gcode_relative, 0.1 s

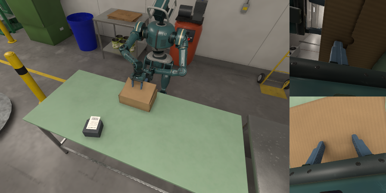R 588 -20 979, 17 0 -99, 0 -100 0, 70. L 489 16 947, 100 -1 -4, -4 -2 -100, 0. Base. Camera 1429 353 1857, -64 -23 -74, -36 93 2

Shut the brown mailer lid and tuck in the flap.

T1 G91 G1 X0.0 Y0.0 Z0.0 A0.0 B0.0 C0.0 S69.7
T2 G91 G1 X-6.0 Y0.3 Z0.4 A0.1 B0.0 C0.1 S0.4
